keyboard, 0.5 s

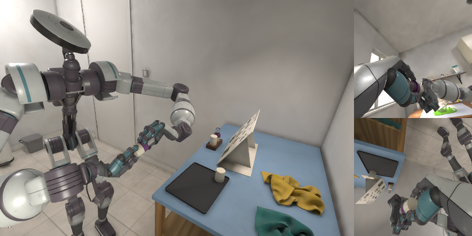R -145 388 592, 64 -34 69, -14 83 54, 39, tips 22 28 153, 30 88 155, 6 86 154. L -114 368 633, -63 34 -70, 3 91 42, 38, tips 22 -27 153, 30 -85 154, 5 -87 154. Camera 640, 2 37 93, 100 -5 0

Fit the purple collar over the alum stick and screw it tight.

R> i13 q7 j14 x15 L> x15 thumb -1 0 0 middle 1 0 -1
